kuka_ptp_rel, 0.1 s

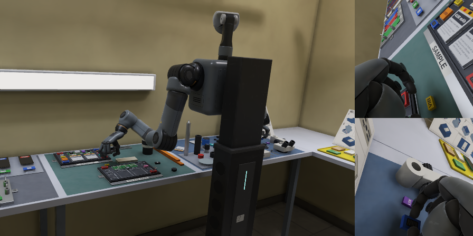R joints 4 31 22 67 -10 -84 92, 349 -703 36, 0 0 -100, -46 -89 0, 5, tips 17 30 107, 25 59 109, 6 45 64, -14 42 56. L joints -9 15 -6 102 -23 -111 94, 354 424 46, -21 1 -98, 17 -98 -4, 18, tips 17 -23 108, 26 -71 109, 6 -43 75, -13 -40 66. Torso joints 701. Base. Camera -1025 972 588, 81 -55 -21, -55 -83 8

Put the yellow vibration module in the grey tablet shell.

R: GRIP(0.0)
L: PTP_REL {A1 0.42, A2 -0.28, A3 1.00, A4 -1.41, A5 0.58, A6 0.40, A7 0.64}
L: GRIP(17.3)
